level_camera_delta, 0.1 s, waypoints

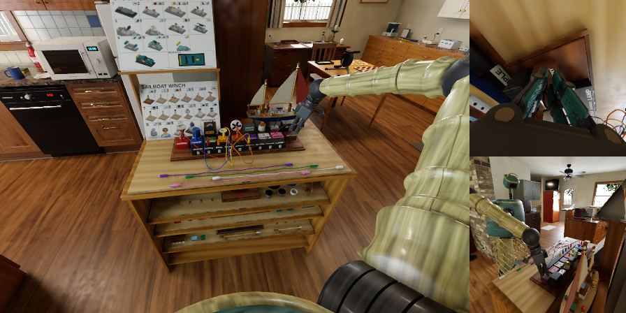R 315 524 867, -24 96 16, -54 0 -84, 11. Base. Head -29 39. Camera 620, 0 64 77, 100 0 0

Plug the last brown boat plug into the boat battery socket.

R498506502499500498489 B500500500 E499497
